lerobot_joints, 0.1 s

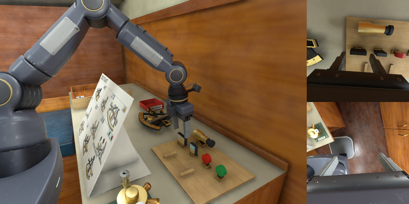R joints 12 -12 5 94 -19 95 -10, 300 -353 395, 0 0 -100, 0 -100 0, 110. L joints -3 46 -5 85 -26 45 31, 568 219 79, 12 3 -99, 24 -97 0, 64. Torso joints 583. Base. Camera 365 -324 406, 17 92 -34, 98 -19 -3
{"right_j1.pos": 12.1, "right_j2.pos": -12.0, "right_j3.pos": 4.8, "right_j4.pos": 93.7, "right_j5.pos": -19.0, "right_j6.pos": 95.3, "right_j7.pos": -9.6, "right_grip.pos": 100, "left_j1.pos": -3.0, "left_j2.pos": 46.1, "left_j3.pos": -5.0, "left_j4.pos": 85.0, "left_j5.pos": -26.0, "left_j6.pos": 44.5, "left_j7.pos": 30.6, "left_grip.pos": 58, "t1.pos": 583.0, "forward.pos": 0.0, "left.pos": 0.0, "turn_left.pos": 0.0}

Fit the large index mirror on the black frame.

{"right_j1.pos": 12.1, "right_j2.pos": -12.0, "right_j3.pos": 4.8, "right_j4.pos": 93.7, "right_j5.pos": -18.9, "right_j6.pos": 95.3, "right_j7.pos": -9.6, "right_grip.pos": 100, "left_j1.pos": -3.3, "left_j2.pos": 46.7, "left_j3.pos": -5.2, "left_j4.pos": 84.6, "left_j5.pos": -25.9, "left_j6.pos": 44.5, "left_j7.pos": 31.5, "left_grip.pos": 58, "t1.pos": 583.0, "forward.pos": -0.1, "left.pos": 0.2, "turn_left.pos": 0.0}
